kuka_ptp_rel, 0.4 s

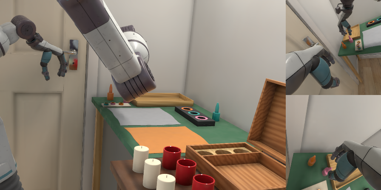R joints 49 6 -49 87 17 -75 28, 718 152 907, 1 0 -100, 92 40 1, 43, tips 22 26 153, 34 90 155, 9 90 154. L joints -13 25 10 141 17 -74 18, 428 326 930, 14 2 -99, -99 -8 -14, 58, tips 22 -19 153, 30 -97 155, 6 -97 155. Torso joints 556. Base. Camera -432 -942 1198, 74 64 -22, 66 -74 8

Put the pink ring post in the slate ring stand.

R: PTP_REL {A1 -1.25, A2 0.52, A3 -1.24, A4 -2.07, A5 -0.68, A6 3.62, A7 0.46}
R: GRIP(44.0)
L: PTP_REL {A1 0.04, A2 -0.03, A3 -0.07, A4 0.16, A5 -0.13, A6 -0.11, A7 0.04}
L: GRIP(58.0)
